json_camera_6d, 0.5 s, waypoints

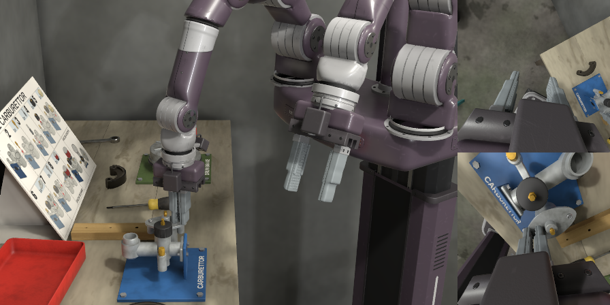R -101 133 1390, 0 92 39, -95 -13 29, 8. L 119 53 991, -26 96 5, -79 -24 56, 49. Base. Camera 1583, 0 -92 -39
{"right": {"position": [-0.101, 0.133, 1.390], "rotation": [-0.320, 0.369, -0.872, -0.947, -0.126, 0.294], "gripper": 0.008}, "left": {"position": [0.119, 0.053, 0.991], "rotation": [-0.552, -0.108, -0.827, -0.792, -0.241, 0.561], "gripper": 0.049}, "base": [0.000, 0.000, 0.000]}

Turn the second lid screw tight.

{"right": {"position": [-0.101, 0.132, 1.390], "rotation": [-0.994, 0.049, -0.101, -0.112, -0.390, 0.914], "gripper": 0.000}, "left": {"position": [0.119, 0.053, 0.991], "rotation": [-0.556, -0.106, -0.825, -0.791, -0.238, 0.564], "gripper": 0.049}, "base": [0.000, 0.001, 0.000]}
